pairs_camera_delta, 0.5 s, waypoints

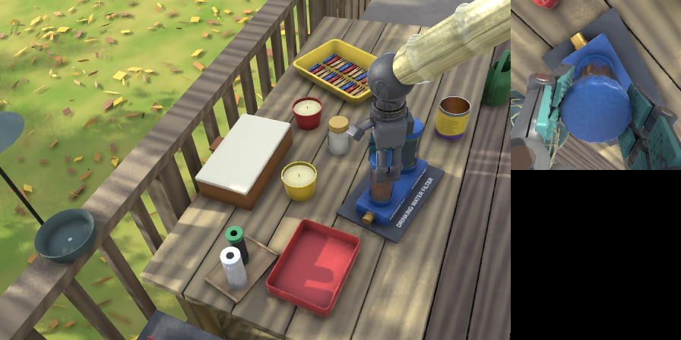R 281 -12 978, 15 68 72, -4 -72 69, 56. Base. Camera 889, -14 -69 -71

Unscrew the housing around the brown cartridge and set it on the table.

position x=+1 y=+1 z=+0 rotation rx=-7.0 ry=-33.4 rz=-34.5 grip=-10 | base forward=+0 left=+0 turn_left=+0.1
